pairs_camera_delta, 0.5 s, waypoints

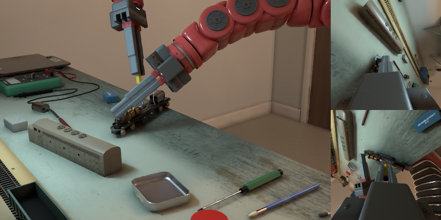R -57 -84 856, 14 97 -18, 42 10 90, 10. L -84 1 752, -76 65 -7, -64 -76 -14, 0. Camera 1140, -3 -95 -32

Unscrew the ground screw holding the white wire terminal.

R: position x=+0 y=-1 z=+0 rotation rx=-1.1 ry=-0.3 rz=+0.9 grip=-9 | L: position x=+0 y=+1 z=+0 rotation rx=+0.1 ry=+0.1 rz=-0.2
